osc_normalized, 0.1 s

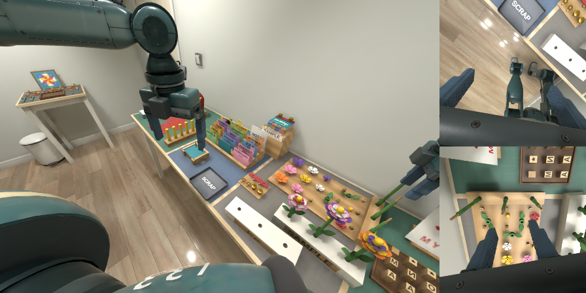R 516 -377 214, -1 0 -100, -96 28 1, 47. L 353 222 341, 0 0 -100, 0 -100 0, 110. Base. Camera 110 29 549, 74 27 -62, 34 -94 0

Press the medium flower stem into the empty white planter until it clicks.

[0.016, -0.040, -0.027, 0.001, 0.001, -0.020, 0.63, 0.000, 0.000, 0.000, 0.000, 0.000, 0.000, -1.00, 0.000, 0.000, 0.000]
